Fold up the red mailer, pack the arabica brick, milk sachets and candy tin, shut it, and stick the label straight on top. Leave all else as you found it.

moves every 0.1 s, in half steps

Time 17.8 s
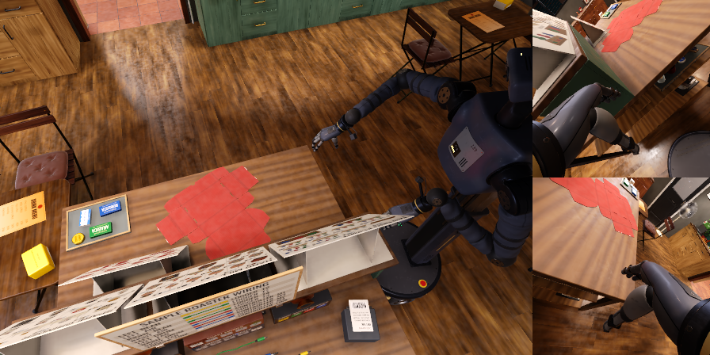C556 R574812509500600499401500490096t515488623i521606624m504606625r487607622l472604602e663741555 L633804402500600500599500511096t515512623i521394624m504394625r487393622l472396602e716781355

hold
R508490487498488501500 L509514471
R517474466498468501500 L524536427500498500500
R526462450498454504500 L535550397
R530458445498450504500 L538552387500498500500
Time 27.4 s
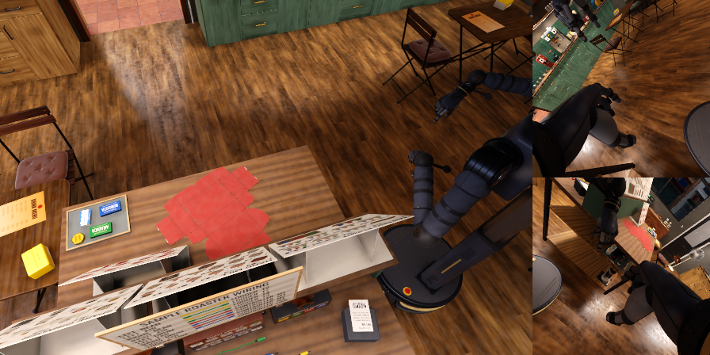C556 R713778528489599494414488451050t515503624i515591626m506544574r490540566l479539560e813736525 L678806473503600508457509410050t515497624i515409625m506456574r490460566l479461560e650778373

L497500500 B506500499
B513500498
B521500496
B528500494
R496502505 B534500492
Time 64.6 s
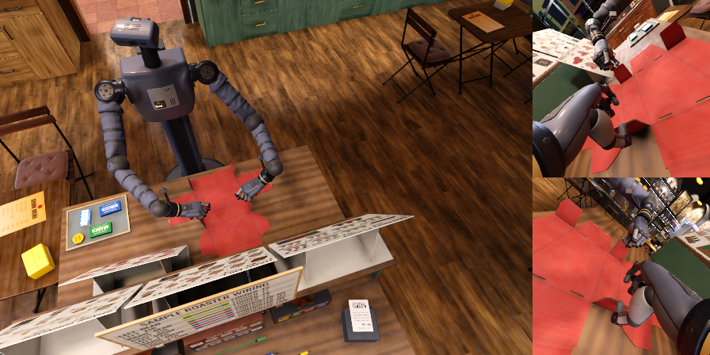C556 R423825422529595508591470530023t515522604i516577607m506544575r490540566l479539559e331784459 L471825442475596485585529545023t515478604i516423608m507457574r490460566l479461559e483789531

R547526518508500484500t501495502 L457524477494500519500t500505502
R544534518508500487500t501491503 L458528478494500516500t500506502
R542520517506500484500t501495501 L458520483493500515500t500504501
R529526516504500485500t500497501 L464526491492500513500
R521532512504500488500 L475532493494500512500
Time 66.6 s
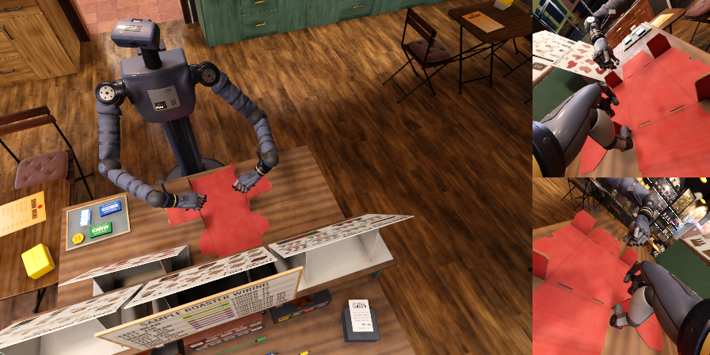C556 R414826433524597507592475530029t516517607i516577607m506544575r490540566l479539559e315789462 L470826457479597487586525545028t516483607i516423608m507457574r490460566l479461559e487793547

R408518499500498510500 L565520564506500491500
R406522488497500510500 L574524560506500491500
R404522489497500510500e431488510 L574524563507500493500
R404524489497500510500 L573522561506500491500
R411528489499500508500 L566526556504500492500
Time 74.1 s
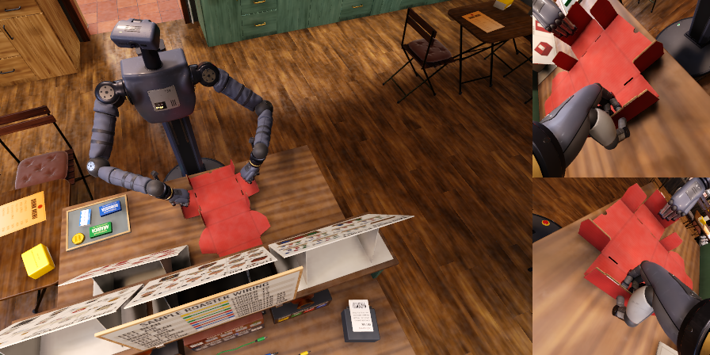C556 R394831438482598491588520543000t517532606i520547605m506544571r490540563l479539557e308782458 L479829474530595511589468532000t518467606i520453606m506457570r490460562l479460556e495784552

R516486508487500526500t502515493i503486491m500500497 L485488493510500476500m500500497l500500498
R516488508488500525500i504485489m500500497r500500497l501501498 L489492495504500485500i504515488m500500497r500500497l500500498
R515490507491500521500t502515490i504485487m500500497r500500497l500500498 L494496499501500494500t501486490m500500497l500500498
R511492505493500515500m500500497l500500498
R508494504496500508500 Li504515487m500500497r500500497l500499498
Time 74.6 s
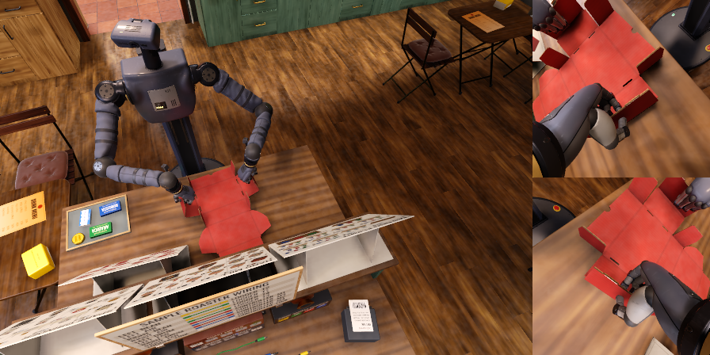C556 R396828439464592482582540540000t518533608i520546606m506544566r490541560l479540554e318777454 L478827474539591514586459531000t518467607i520453606m506457566r490459561l479460554e494784548

Rm500500497r500500497l500501498
hold
Lm500499498r500499497l500499498
Rm500501499r500501497l500501499
hold
R508500504503500493500 L492500496497498507500m500499499r499499498
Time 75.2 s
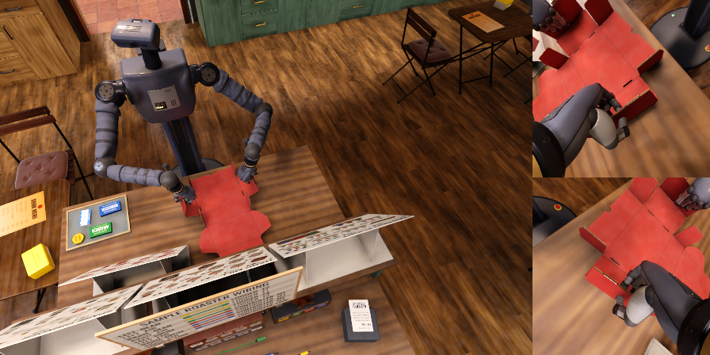C556 R397827440463591482582541540000t518533608i520546606m506545563r490543558l479541551e319777454 L478827474539591514586459531000t518467607i520453606m506455563r490457558l478459551e494784548

R513500505505500489500 L485500493495498511500
R516498508506500488500 L483498493495500513500
R518498512506500488500 L480500492496500512500
L484502494
R513504508t499516488r500500498
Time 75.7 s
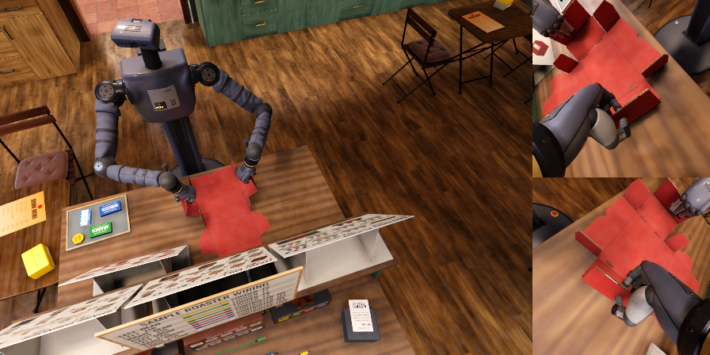C556 R399827440469594485584534542000t519531609i520544606m506545563r490544559l478541551e319778455 L476827473533594512588465532000t519468608i520455606m506454563r489455559l478459551e494785548

hold
hold
R494510502504502488500t499514492i503490491r500500499 L506512505494498512500t500486492i503510491r500501499
R477518495508502480500t500505497i501496497 L522520514491500519500t500495497i501504497r500500499
R466522490509502479500t500499500i500501500r500499500 L533522519491500521500t500501500i500499500r500499500
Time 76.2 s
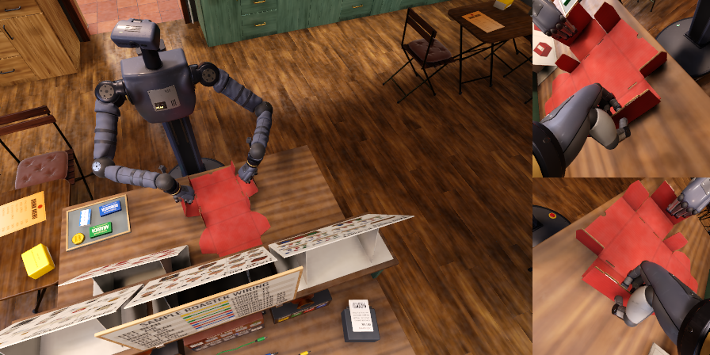C556 R397829440474596488586529543000t519532609i520545606m506545564r490545559l478541551e315780456 L478829474527596510590471532000t519468608i520454606m506454563r489455558l478459551e494785551

R462514488508502480500t501497500i500501500 L535512519492498520500t501503500i500499500r500499500
R467486489507502485500t501495501i500502501 L533484516494498516500t501505501i500498501r500500501
R476454490506500488500t500495500i499503501 L525452512495500511500t500505500i499497501m500500501
R488434494505502489500t498491498i497521502m500499505r500498503l500500503 L512432506495498511500t499506498i498484501m500502504r500502503l500500503
R501434502505506489500t496486499i496526501m500498505l500499503 L496430505495494511500t498503498i498486501m500501507r500503504l500501503
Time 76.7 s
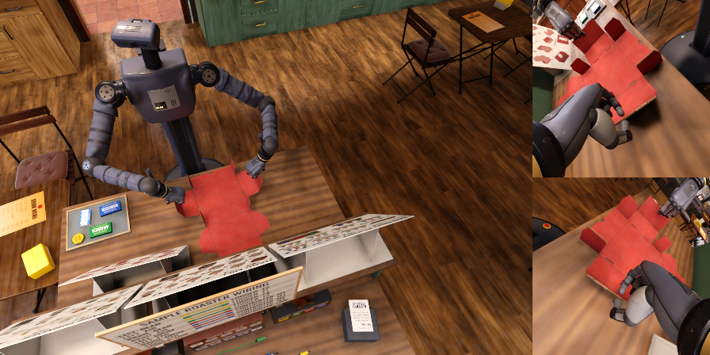C556 R390822437487599494589514543009t519524609i519552608m506545564r490543559l478541552e304779457 L484822477514599504593486534008t519475609i519448607m506455564r489455559l478459551e498781557

R532450517t497483508i497525506m500499507r500497506l500498506 L472454515494494509500t498500498m500503506r500502503l501502506
R561472530502504499500t498481515i497526516m500500506r500498503 L451482527493496507500t499496499m500500506r501503504l500501503
R581486538t500485514i499520516m500500505r500499503l501499504 L439502536493498505500t500494499m500500502l500500503
R586492542t501493507m500500504r500500502e567498491 L438506537492498503500t500493499m500500502r500502503l500500502
R586494542500502500500t499501502m500500502l500500502 L436506538491500504500m500500502
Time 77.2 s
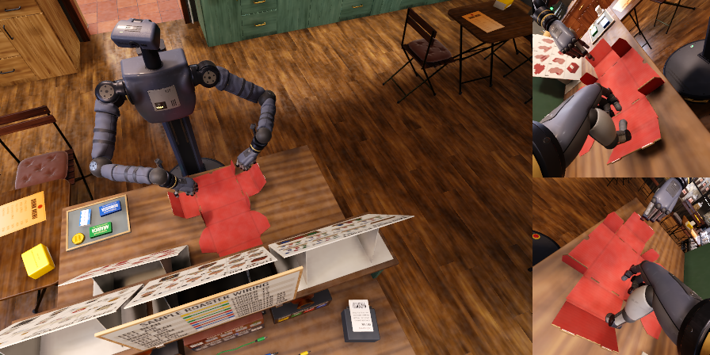C556 R404815444490599496591511540052t516500623i515590625m506543573r490540565l479539558e316778455 L473816483508600499592492538010t517472607i518438608m506457571r490459565l478460557e498780567

R585496540t500502500l500500501 L438506537492500506500r500500501l500500502
R579502539t500501500 L441508534493500505500t500499500m500500502
R574506536498500501500t499500500 L446510531492500503500m500499502l501500501
R562514529 L455514527494500502500
R552524525 L465518520497498502500
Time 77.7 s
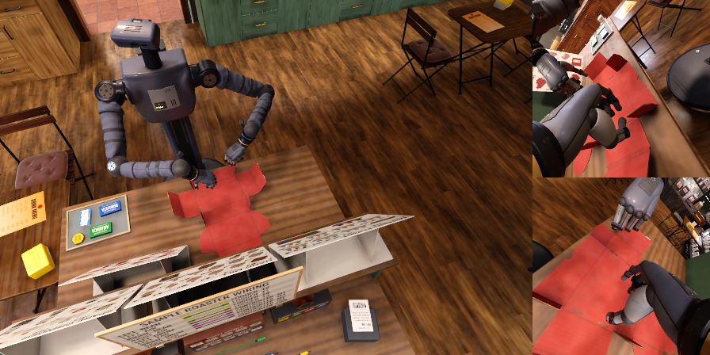C556 R426815455489599496591512539050t515502624i515592626m506543574r490541566l479539559e334778456 L457819492505599492592498539006t517468606i518438608m506456574r490460566l479460559e496780578

R538536519 L475524513
R529544514 L486530508498500501500
R520552508 L493534505
R515554507 L498536501
R509552506 L500536500
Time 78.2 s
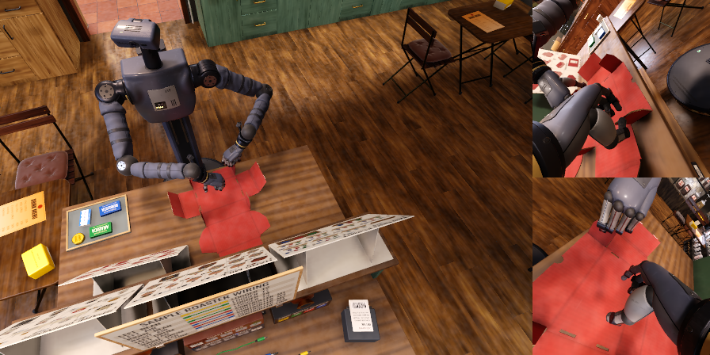C556 R434826458488599496591512539050t515502624i515592626m506543574r490541566l479539559e341783461 L453826494505599490592499539006t517468606i518438608m506456575r490460566l479460559e494782581

R507548503 L500534500
R507542503 L498522501
R504534502
R501528502
R500526500
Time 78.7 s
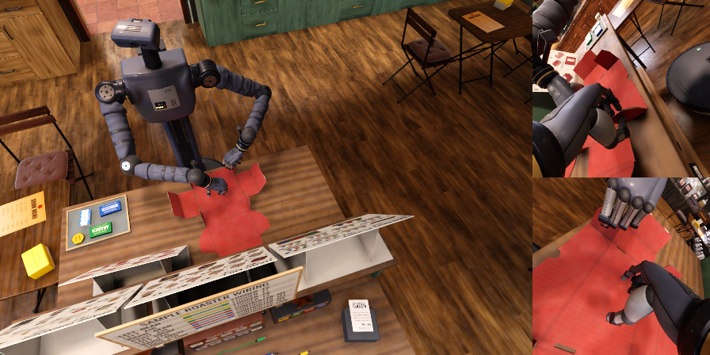C556 R436838459489599496591512539050t515502624i515591626m506543574r490541566l479539559e342786464 L453832494505599491592500539006t517468606i518438608m506456575r490460566l479460559e493784582

R497526500
R496534498500502503500
R496534498
Ri499505499
Ri499506499
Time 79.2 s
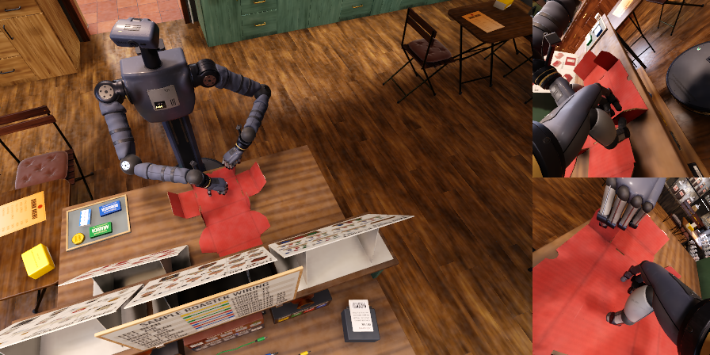C556 R436838460493600497592507539048t515502624i515587625m506543574r490541566l479539559e342788465 L453831495505599490592499539006t517468606i518438608m506456575r490460566l479460559e493784582

Ri499507499
Ri499508500
hold
Ri500509500 L505502494
L507502493
Ri500510500
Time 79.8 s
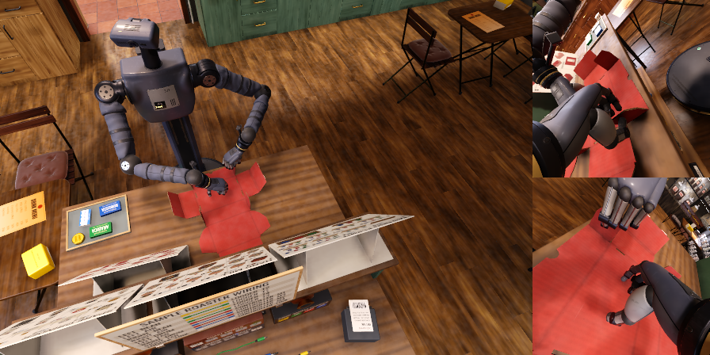C556 R436838460494600497592507539049t515502624i515588625m506543574r490541566l479539559e342788465 L453831494505599490592499539006t517468606i518438608m506456575r490460566l479460559e493784581

hold
Ri499511499
hold
Ri499512498 Lt500496500i500505500
hold
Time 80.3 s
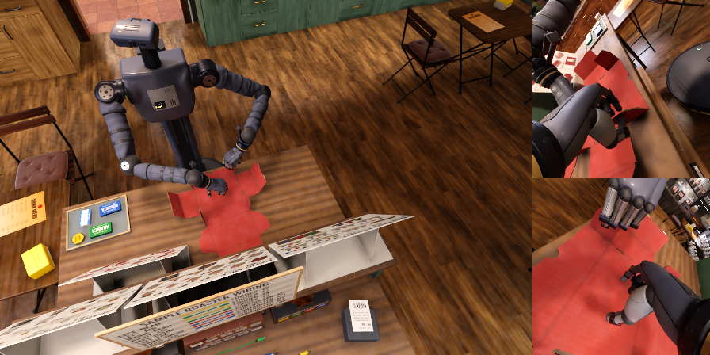C556 R436838459494600497592507539049t515502624i515589626m506543574r490541566l479539559e341788465 L453831494505599490592499539003t517466606i518440608m506456575r490460566l479460559e493784581

Lt500496500i501506499
Ri499513498 Lt500499500i501506499
L505504497t500503500i501505500
Ri499513498 Li500505500
Ri499514498 Lt500500499i500500499
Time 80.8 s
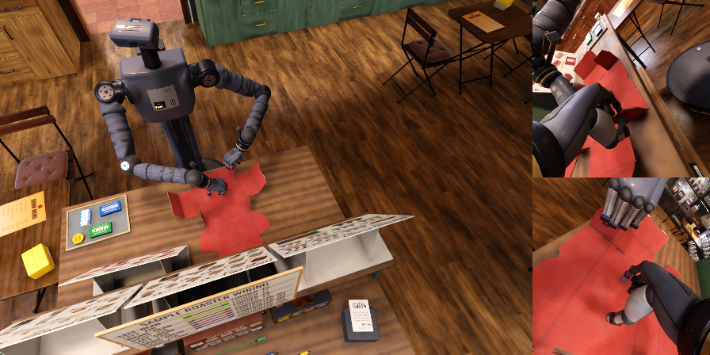C556 R436838459494600497592507539049t515502624i515590625m506543574r490541566l479539559e341788465 L453831494505599490592499539000t517467606i519447608m506456575r490460566l479460559e493784581

Lt501492497i501505496m500500498r500500498l500500499
L505502497t500499500i500502500m500501500r500501500l500501501
Ri499514498 Lt500500501i500500501
Ri499514498 Lt501494497i501504498m500501499r500500499l500500499
Ri499515497 Lt502486492i503510492m500500497r500500497l501500497
L504502495t502483490i503513490
